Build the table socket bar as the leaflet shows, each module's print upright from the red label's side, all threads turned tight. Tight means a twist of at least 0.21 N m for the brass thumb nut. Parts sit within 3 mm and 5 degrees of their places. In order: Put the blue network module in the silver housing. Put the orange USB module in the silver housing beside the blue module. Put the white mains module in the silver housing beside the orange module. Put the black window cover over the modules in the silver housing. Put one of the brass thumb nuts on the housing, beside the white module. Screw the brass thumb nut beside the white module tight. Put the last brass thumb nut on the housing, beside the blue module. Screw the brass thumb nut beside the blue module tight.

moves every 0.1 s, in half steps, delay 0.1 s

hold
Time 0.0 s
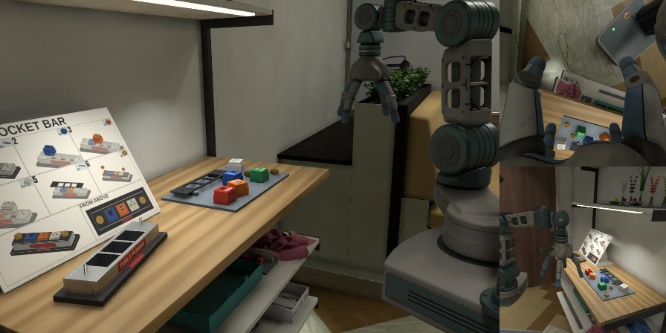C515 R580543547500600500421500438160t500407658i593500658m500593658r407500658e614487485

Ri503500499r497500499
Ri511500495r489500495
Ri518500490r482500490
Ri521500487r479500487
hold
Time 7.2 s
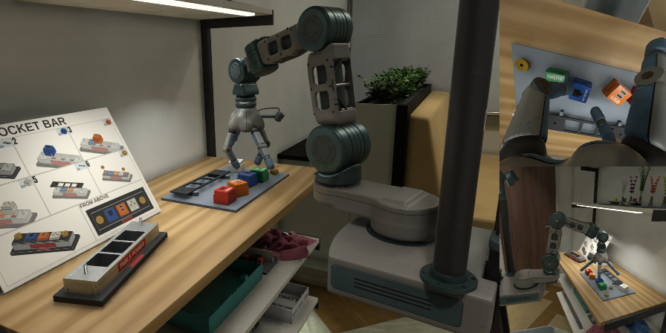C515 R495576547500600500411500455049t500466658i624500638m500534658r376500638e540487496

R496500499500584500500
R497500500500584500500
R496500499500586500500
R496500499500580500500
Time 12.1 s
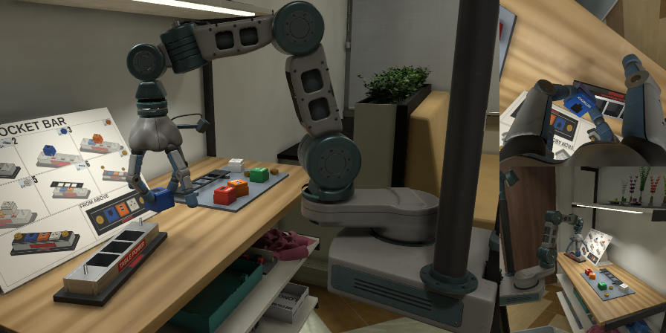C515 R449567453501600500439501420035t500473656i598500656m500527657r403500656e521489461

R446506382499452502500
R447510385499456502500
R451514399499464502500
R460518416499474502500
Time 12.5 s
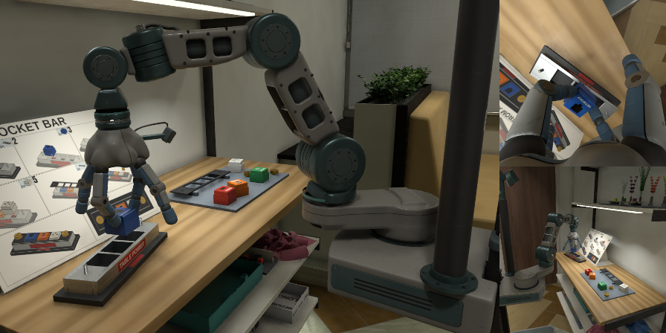C515 R437569428501600500471501404035t500473656i598500656m500527657r403500656e507495449

R474514446499484502500
hold
R497500500
hold
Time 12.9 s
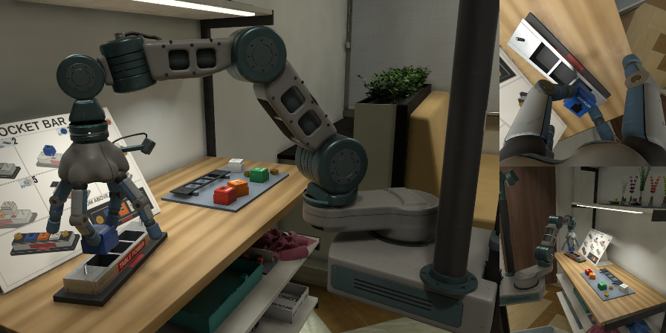C515 R433572418501600500481500402035t500473656i598500656m500527657r403500656e500500442

hold
hold
hold
hold
R499498502
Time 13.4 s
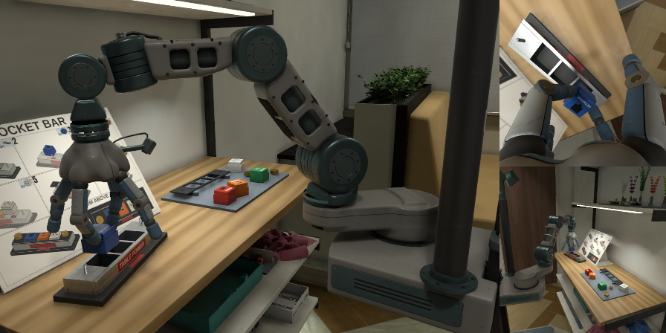C515 R433572419500600500480500402035t500473656i598500656m500527657r403500656e501500442

hold
hold
hold
R500512500
R500524500
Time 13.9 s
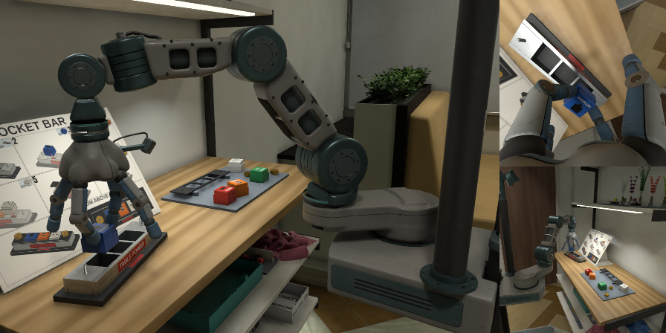C515 R433571419500600500480500402035t500473656i598500656m500527657r403500656e500500442

R502526501
R502524501
R500522500
R500522500
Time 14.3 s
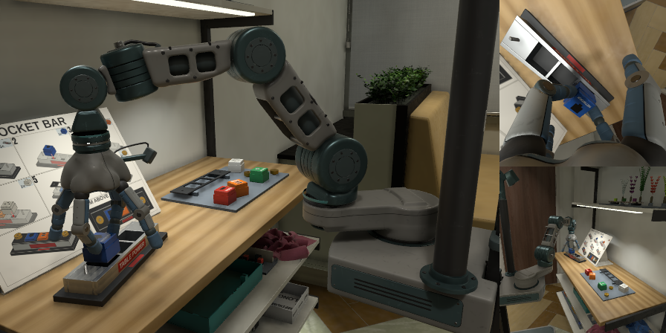C515 R433577419500600500480500402035t500473656i598500656m500527657r403500656e500500442

R500520500
R502518501
R502514501
R500510500
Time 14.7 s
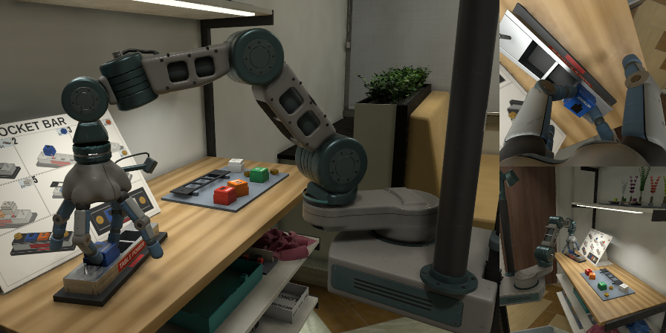C515 R433581419500600500480500402035t500473656i598500656m500527657r403500656e499501442

Rt500515494
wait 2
Rt500508497m500486494
Rt500501500m500501500
Rt500498500m500502500
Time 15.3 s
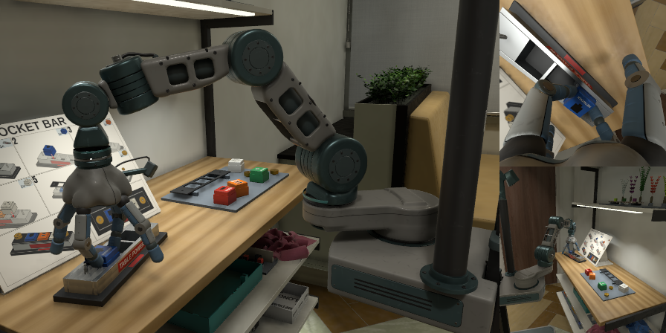C515 R433582419500600500480500402035t500473657i598500656m500527657r403500656e499501442

Rt500496500m500504500
Rt500496500m500504500
Rt500497500i502500499m500504500r498500499
Ri505500498r495500498
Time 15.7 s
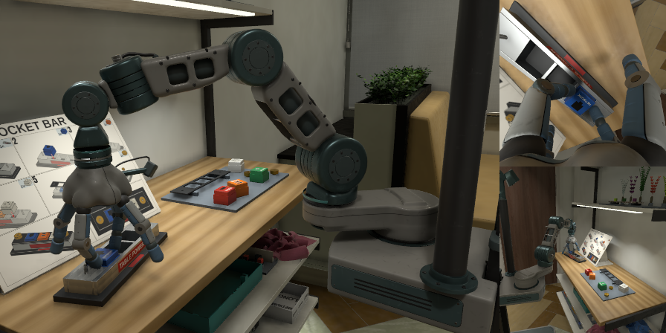C515 R433582419500600500480500402043t500469657i598500656m500531658r403500656e499501442

hold
R502498501
R502494501i501500499
R505480509502498501500i508500495r492500495
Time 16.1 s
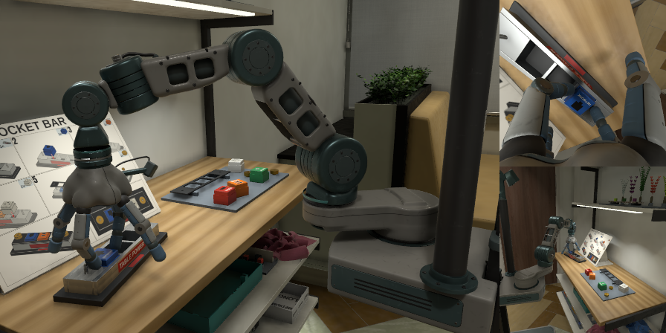C515 R433582419500600500480500402047t500468657i602500654m500533658r398500654e499501442

R513458526502496501500t500499500i512500492r486500491
R528450554500492500500i514500490r484500489
R545464588498486499500i514500490r486500490
R553480610500480500500t500499500i511500491r490500492e562462563
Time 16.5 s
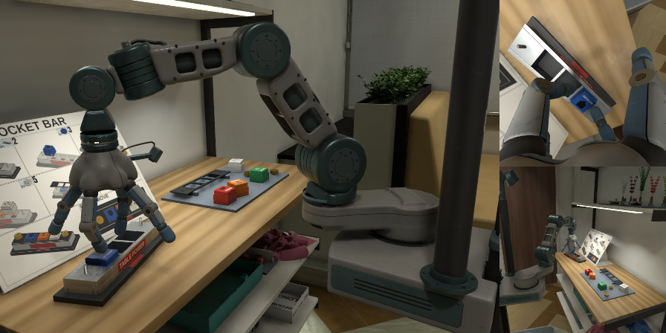C515 R436575424500600501483500401048t500467657i612500648m500534658r387500647e504497446

R558490616500476500500e563466562
R559494615501474498500r496500497
R558496619501472498500i502500498
R558498619501472498500
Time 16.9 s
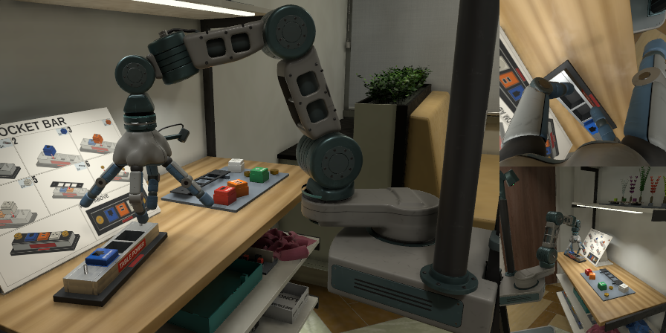C515 R448572448499600500500500400048t500466657i623500639m500534658r377500639e517490460

R558498616501470498500
R558500616501470498500
R558500616500470497500
R559500615501470498500
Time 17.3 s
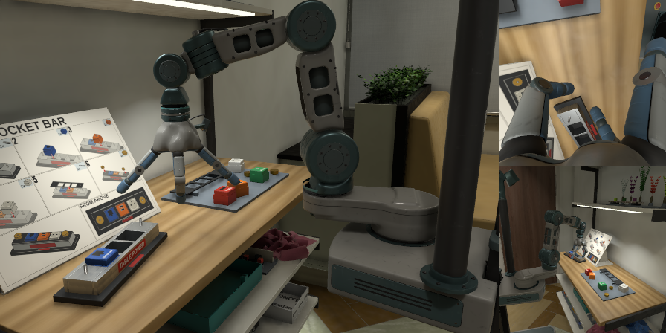C515 R460572473499600500522500402048t500466657i624500638m500534658r376500638e530487472

R558500616501470498500
R558500616501470498500
R558502616500472500500
R558506613500474500500
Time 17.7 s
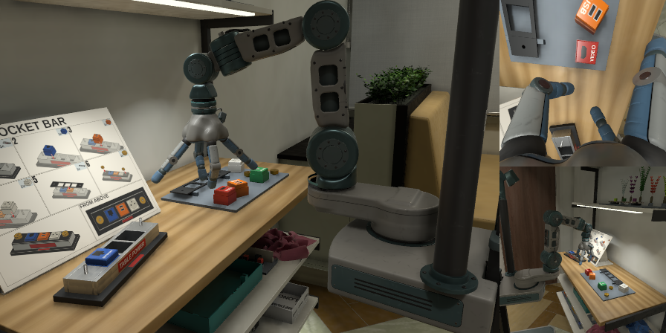C515 R472572498500600500543500410048t500466657i624500638m500534658r376500638e540486483

R556510612501478498500
R550514600501482498500
R540514581502486501500
R527512553502492501500
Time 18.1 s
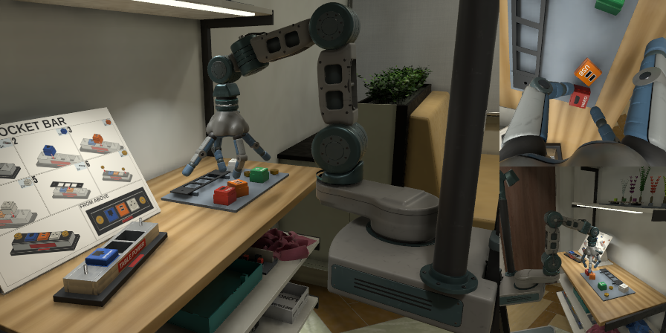C515 R484574521500600500558500418048t500466657i624500638m500534658r376500638e546486491

R512506523
hold
R498498499501500498500
hold
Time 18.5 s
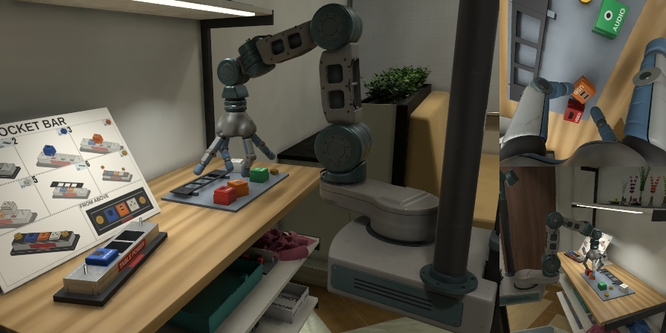C515 R488576528499600500561500420048t500466657i624500638m500534658r376500638e547487494

R498500499
R498508499
R498522499
R501532498
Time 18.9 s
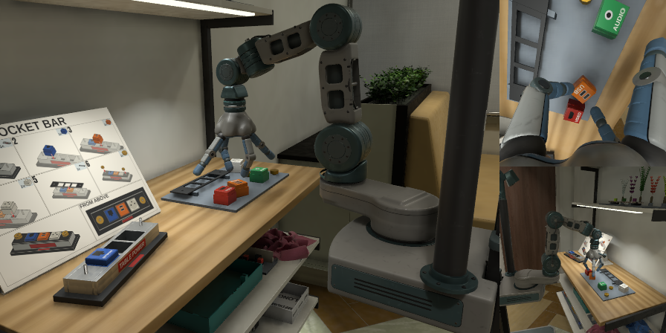C515 R488576528500600500561500421048t500466657i624500638m500534658r376500638e547487494

R501536498
R500532500
R500524500
R500514500
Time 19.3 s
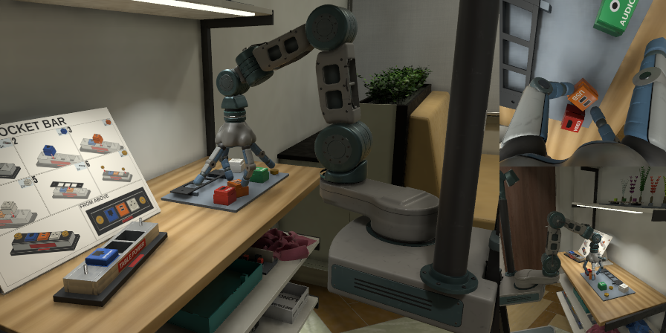C515 R487583528500600500561500420048t500466657i624500638m500534658r376500638e544487496

R500506500
hold
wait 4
R501500498
hold
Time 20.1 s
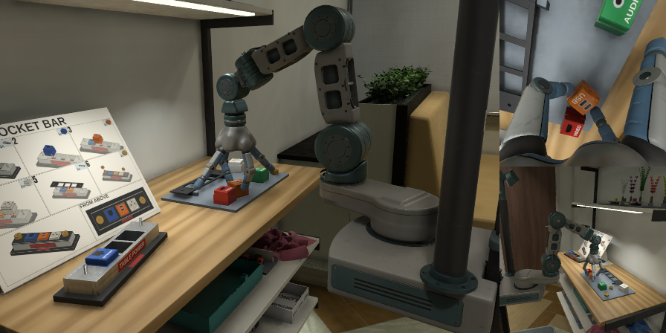C515 R487585528500600500561500420048t500466657i624500638m500534658r376500638e543487496

hold
hold
Rt500504500m500494500
hold
hold
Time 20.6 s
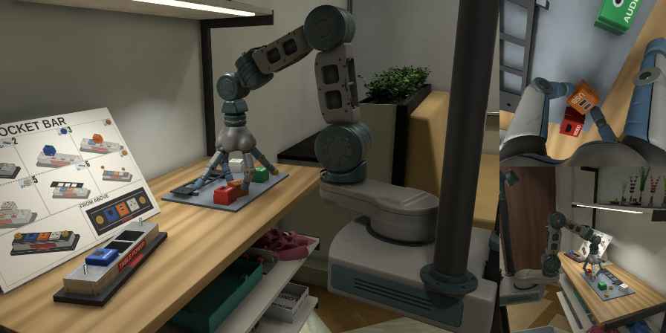C515 R488585527500600500561500420045t500468657i624500638m500532658r376500638e544487496

Rt500504501m500495500
Rt500504501
Rt500503499m500493498
Rt500511494i497500503m500481491r503500503
Rt500515491i493500506m500474486r507500506
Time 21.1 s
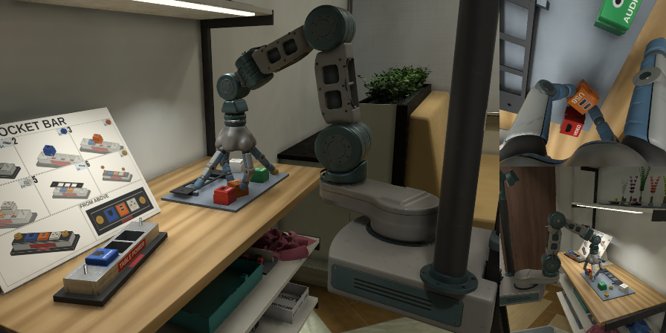C515 R488585527500600500561500420038t500471658i624500638m500528658r376500638e544487496

R500490500t500513494i493500506m500479489r507500506
R500468500t500515494i493500506m500476488r507500506
R500448500t500519492i493500505m500471484r507500505
R500438500t500520491i493500505m500468482r507500505
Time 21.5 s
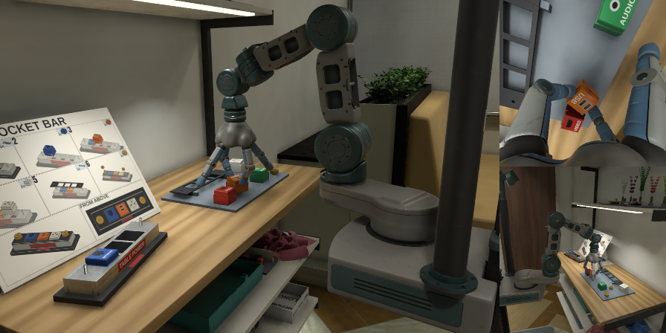C515 R488581527500600500561500420035t500472656i617500645m500526657r384500645e545487495

R500450500i493500505r507500505e510498485
R500476500i493500505m500469483r507500505
Ri493500505r507500505
R500500500
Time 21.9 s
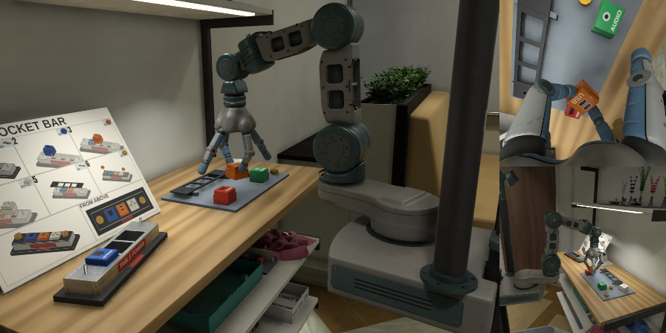C515 R488573527500600500561500420035t500472656i609500650m500526657r392500651e548486493

Rt500519492i499500500r501500500
Rt500517493i505500497m500470483r495500497
Ri505500497r495500497
Ri506500495r494500495
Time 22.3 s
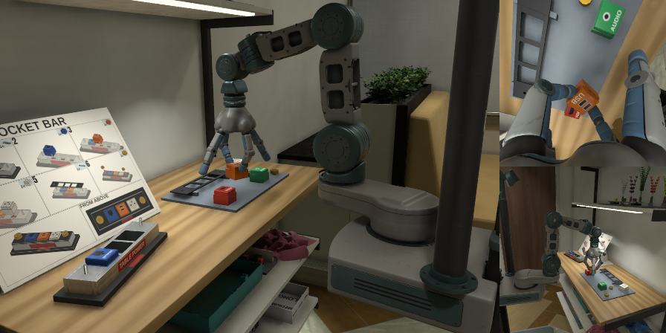C515 R488573527500600500561500420035t500472656i608500651m500526657r393500651e547486493

Rt500518493i505500496m500470484r495500496
Ri505500496r495500496
Ri505500496r495500496
Ri505500496r495500496
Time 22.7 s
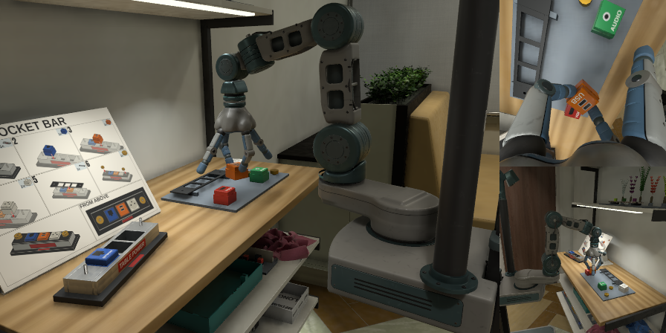C515 R488573527500600500561500420035t500472657i614500647m500526657r386500647e547486493

hold
hold
hold
R486484473500512500500
R467470442500528500500
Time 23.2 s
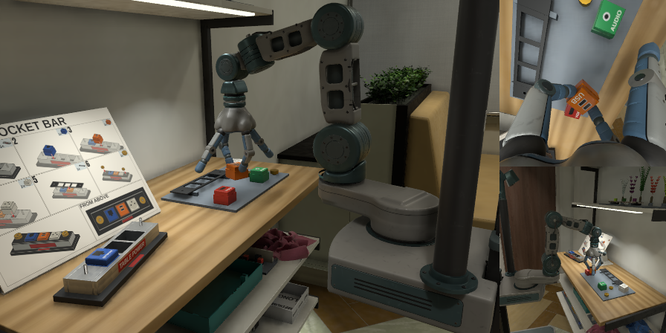C515 R488573527500600500561500420035t500472657i618500644m500526657r382500644e547486493

R449474413500546500500
R441486395500564500500
R436494389500578500500
R435496386500586500500
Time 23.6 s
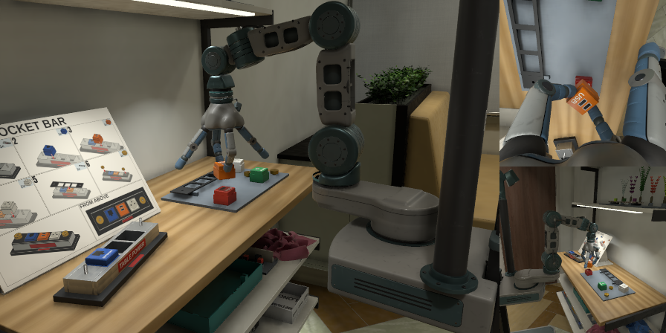C515 R478568511500600500532500405035t500472657i618500644m500526657r382500644e544486485

R437498387500590500500
R439498391499590502500
R440500393499592502500
R441500395499592502500
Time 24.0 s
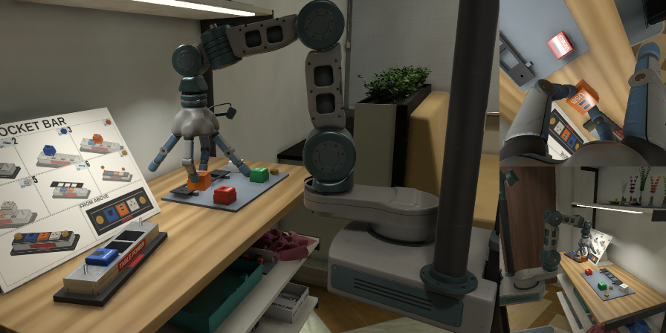C515 R465567487500600501469501405035t500472657i618500644m500526657r382500644e534487475

R439500394499592502500
R439500391499592502500
R437502390500592500500
R437506387500588500500
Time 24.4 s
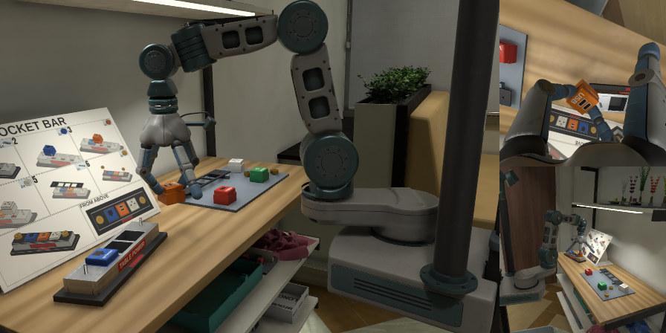C515 R452567464500600500416500445035t500472657i618500644m500526657r382500644e522488463

R436510389499580502500
R441512395499572502500
R451516411500556503500
R462516433500538503500
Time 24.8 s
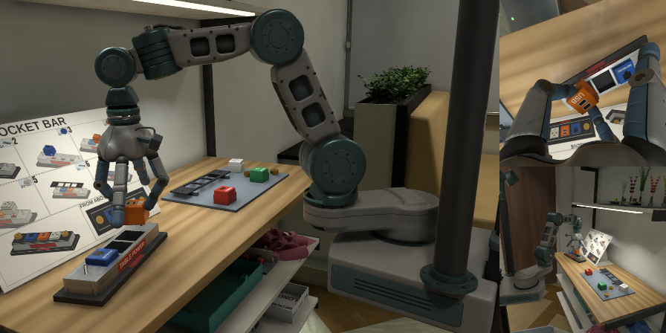C515 R438569441501600500400501502035t500472657i618500644m500526657r382500644e509494450

R479510465499520502500
hold
R500500500
hold
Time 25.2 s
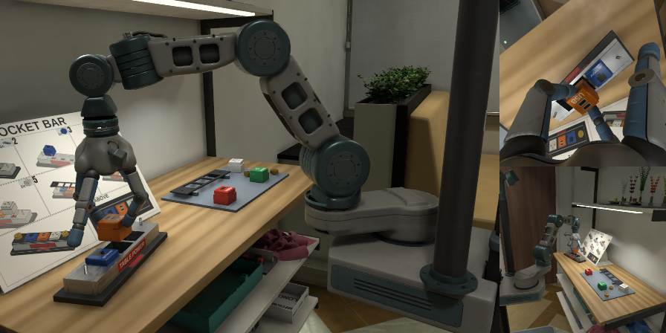C515 R433572432501600500402501520035t500472657i618500644m500526657r382500644e503497444

R500500500
R500510503
R500520503499500502500
R500526503
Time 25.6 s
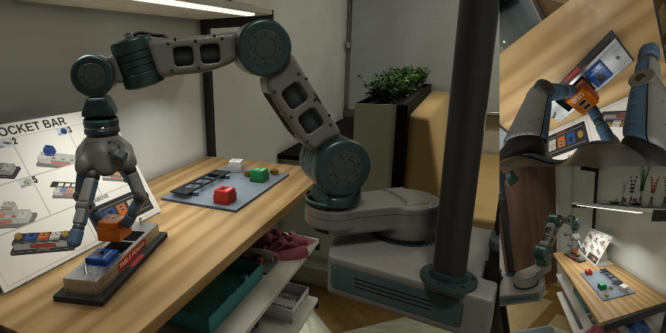C515 R433573432500600500402500520035t500472657i618500644m500526657r382500644e503497445

R500524503
R502522501
R500522500
R500522500
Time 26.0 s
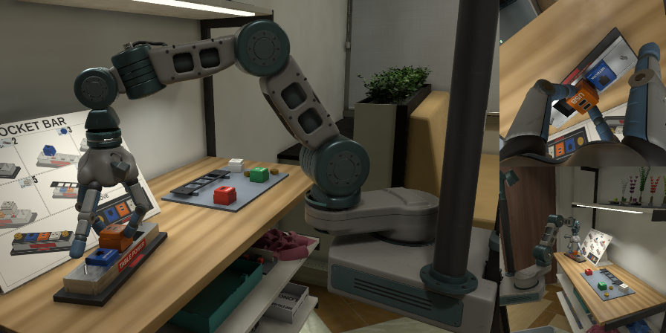C515 R433578432500600500402500520035t500472657i618500644m500526657r382500644e503497445

R500518500
R500514500
R500512500
hold
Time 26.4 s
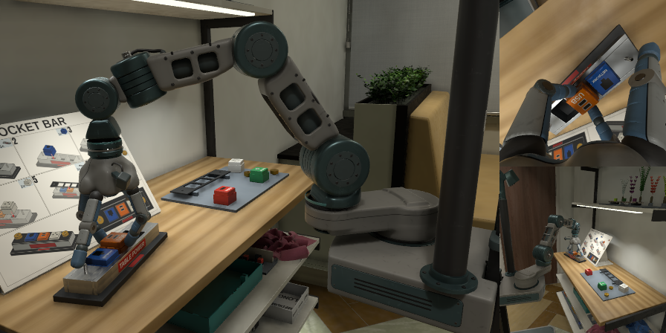C515 R433582432500600500402500520035t500472657i618500644m500526657r382500644e502498445

hold
Rt500514495i503500497m500477489r497500497
Rt500505498i501500499m500492497r499500499
Rt500499500i499500500m500501500r501500500
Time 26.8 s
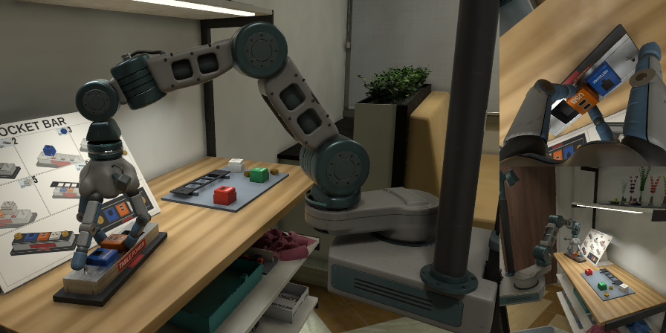C515 R433582432500600500402500520035t500472657i619500643m500526657r381500643e502498445

Rt500497500i499500501m500503500
Rt500495500i499500501m500505500r501500501
Ri498500502r501500501
Rt500496500i499500501m500504500r500500501
Rt500500499
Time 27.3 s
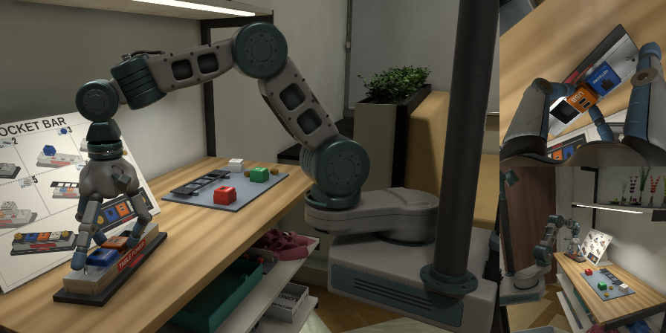C515 R433583432500600500402500520042t500467657i618500644m500528657r382500643e502498445

R500500500t500501500m500504501
R500496500i503500497m500503500r497500498
R502488504t500500501i505500496r495500496
R506466518500496500500i505500495m500502500r495500495
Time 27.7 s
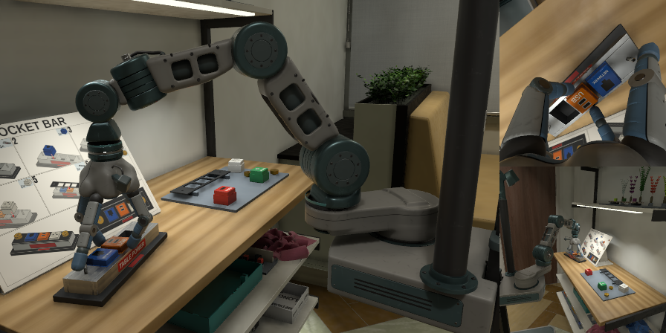C515 R433583432500600500402500520046t500467657i618500644m500532657r382500644e502498445

R513448538500492500500t500499500i504500496r496500496
R524454576500486500500r497500497
R534472607501478498500
R540486625501472498500i501500499e541478554
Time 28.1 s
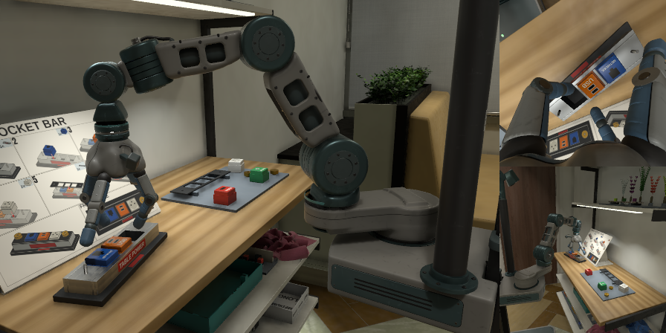C515 R436574440499600500401499514048t500466657i623500639m500534657r377500639e506495449

R542492626500470500500
R542496624500466500500
R540498625501464498500
R540500625501462498500
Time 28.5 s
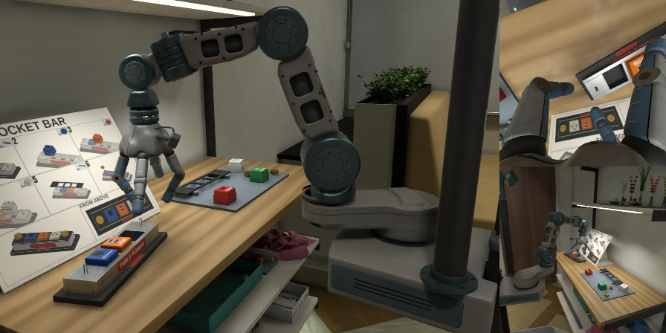C515 R444572467499600500400499492049t500466657i624500639m500534657r376500638e515490462

R540500622501462498500
R540500625501460498500
R540500625501458498500
R540500625500458500500
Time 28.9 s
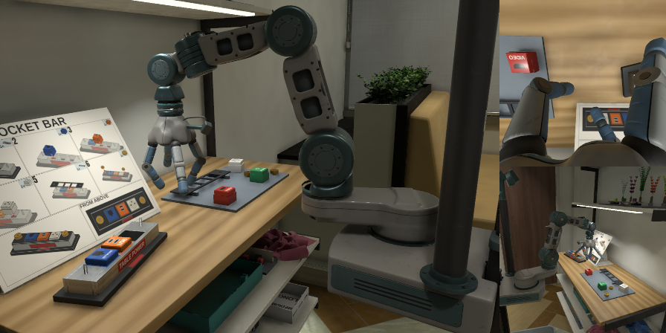C515 R453572493500600500407500464049t500466657i624500639m500534657r376500638e521489474

R542500624500458500500
R542500624502458501500
R539500624503458500500
R539500624503460500500
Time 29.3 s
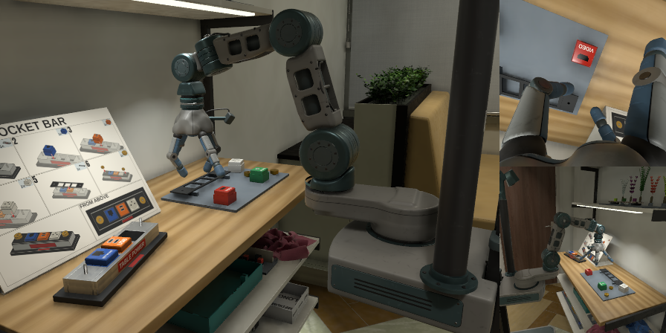C515 R462572519499600499422499437049t500466657i624500639m500534657r376500638e524490488

R539500624500460500500
R542500624500462500500
R540500625502462501500
R540502625502464501500
